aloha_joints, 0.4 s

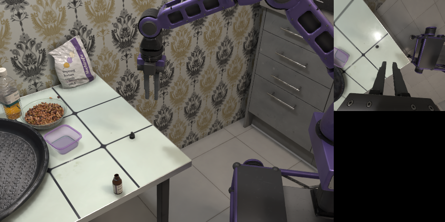R joints 10 40 11 76 -8 64 -89, 609 -30 205, 0 0 -100, -100 -1 0, 17. Torso joints 83. Camera 420 925 870, 12 -79 -60, -99 -15 1
[0.177, 0.701, 0.200, 1.326, -0.139, 1.124, -1.548, 0.22, 0.083]

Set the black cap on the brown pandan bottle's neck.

[0.230, 0.954, 0.319, 1.070, -0.276, 1.148, -2.144, 0.22, 0.083]
